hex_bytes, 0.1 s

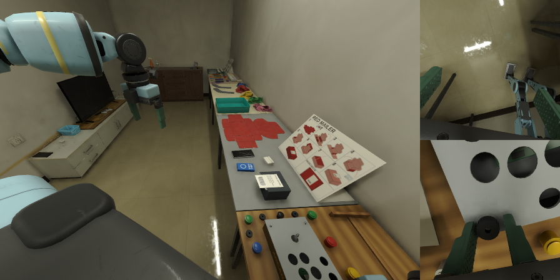R 393 577 24, 0 100 0, -1 0 100, 33. L -212 233 433, 0 100 0, 89 0 -45, 110. Base. Camera 647, 0 59 81, 100 0 0

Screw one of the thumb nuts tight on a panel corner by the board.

8028047FB7FC8015A4B44800800800800800800000800800800
